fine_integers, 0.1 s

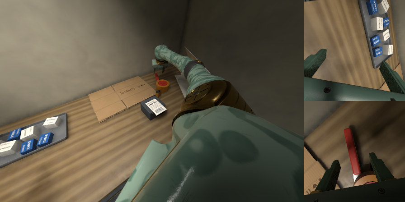R 439 -767 108, 24 -36 -90, -81 -59 1, 60. L 523 220 165, 59 -25 -76, 37 -75 54, 110. Base. Head -60 45. Camera 101 -71 532, 35 -61 -71, -87 -50 0
43880,-76678,10801,25596,-13035,5719,5993,52310,21955,16463,24828,7551,7283,11000,0,0,0,-10469,7858

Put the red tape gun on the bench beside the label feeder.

43959,-76606,10409,25602,-13035,5699,5993,52341,21899,16440,24819,7538,7287,11000,21,-5,0,-10464,7858
